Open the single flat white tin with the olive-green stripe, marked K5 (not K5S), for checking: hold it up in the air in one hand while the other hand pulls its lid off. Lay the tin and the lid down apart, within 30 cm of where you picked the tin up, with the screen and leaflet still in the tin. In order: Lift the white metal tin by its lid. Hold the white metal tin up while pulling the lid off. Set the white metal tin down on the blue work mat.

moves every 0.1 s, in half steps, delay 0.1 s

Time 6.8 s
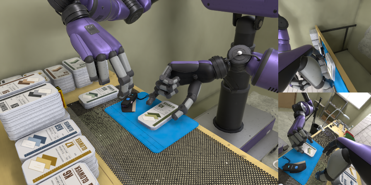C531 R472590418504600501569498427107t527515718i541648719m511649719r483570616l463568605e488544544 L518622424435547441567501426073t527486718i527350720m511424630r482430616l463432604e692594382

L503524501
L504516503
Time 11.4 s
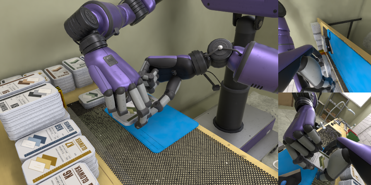C531 R486610404503600501568498427104t527517718i541647719m511647719r483570616l463568605e494545537 L496609413434547441567501426059t525476718i526361719m511421609r482424598l461426589e672585376

Rt499512500i500488500m500488500
Rt500502500i500499500m500500499r500500499l500500499
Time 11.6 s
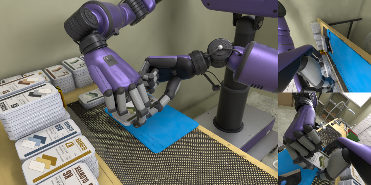C531 R486610404504600501568498427091t527522718i542640720m511640720r483570616l463568605e495545537 L496609413434547441567501426059t525476718i526361719m511421609r482424598l461426589e672585376

Rt500515498i499495499m500496498r500501495l500501496
Rt502529496i499489499m500489497r500500495l501500495
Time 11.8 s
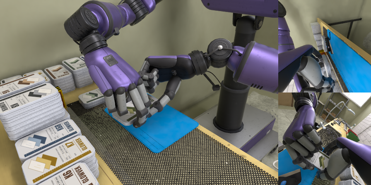C531 R486610404503600501568498427092t527522718i542640720m511641719r483570616l463568604e495545537 L496609413434547441567501426059t525476718i526361719m511421609r482424598l461426589e672585376

Rt502534495i499484498m500485497r500500495l501501496
Rt502532495r499500495l501501496
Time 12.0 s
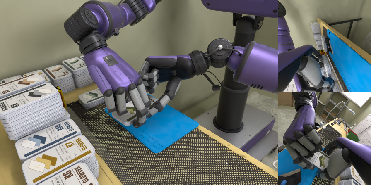C531 R485610404503600501568498427089t527525717i542641719m511641719r483570611l463569600e494545537 L496609413434547441567501426059t525476718i526361719m511421609r482424598l461426589e672585376

Rt502535495i498480498m500481497r499500495l501501496 Lt501468495
Rr500501495l501501496 L501494502
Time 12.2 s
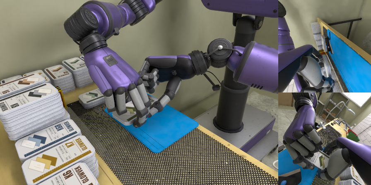C531 R485610404503600501568498427089t527525718i542640719m511640719r483570608l463570597e494545537 L496609413434547441567501426059t525476718i526361719m511421609r482424598l462426589e672585376

Rt502535494r500501495l500501496 L501492502
L501490502
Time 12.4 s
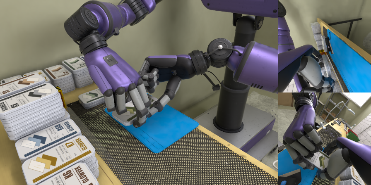C531 R486610404503600501568498427089t527524718i541639719m511640719r483571605l463571595e494545537 L496608413434547441567501426059t525476718i526361719m511421609r482424598l462426589e671585376

Ri499482498m499483496r499501495l500501496 L502490504
L502490504
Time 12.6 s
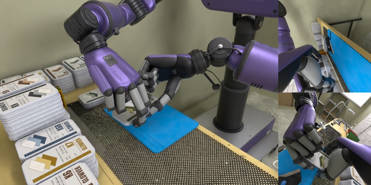C531 R486610404504600501568498427089t527524718i541639719m511640719r483571603l462571593e495545537 L496608413434547441567501426059t525476718i527361719m511421609r482424598l461426589e671584376

Rt502534494r500502496l500501497 L504488503
L504486503
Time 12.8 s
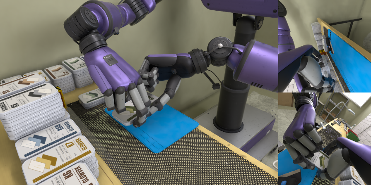C531 R486610404504600501568498427089t527524718i542639719m511640719r482572600l462572591e495545537 L496607413434547441567501426059t525476718i527361719m511421609r482424598l462426589e671584376

Rt502534495i498483498m500484497r500502498l500501498 L503486501
R504496503r499503499 L501486502
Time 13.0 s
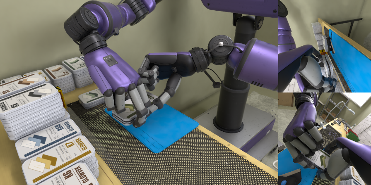C531 R485611404504600501568498427089t527524718i542639719m511639719r483573599l462572590e495545537 L496606413434547441567501426059t525476718i526361719m511421609r482424598l462426589e671584376

L501482502
L501482502
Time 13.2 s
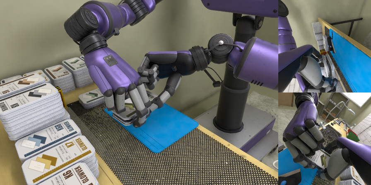C531 R486611404503600501568498427089t527524718i541639719m511640719r482575598l461573589e494545537 L496604413434547441567501426059t525476717i526361719m511421609r482424598l461426589e670583375

L501488502
hold
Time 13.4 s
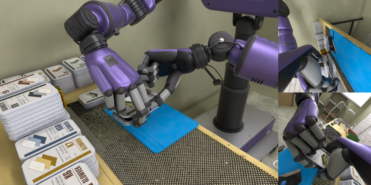C531 R486611404503600501568498427089t527524718i541639719m511640719r482575598l461573589e494545537 L496602413434547441567501426059t525476717i526361719m511421609r482424598l461426589e670582374

hold
hold
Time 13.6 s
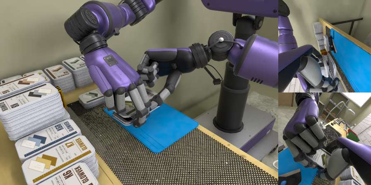C531 R486611404503600501568498427089t527524718i541639719m511640719r482575598l461573589e494545537 L496602413434547441567501426059t525476717i526361719m511421609r482424598l461426589e670582374

hold
L512498509
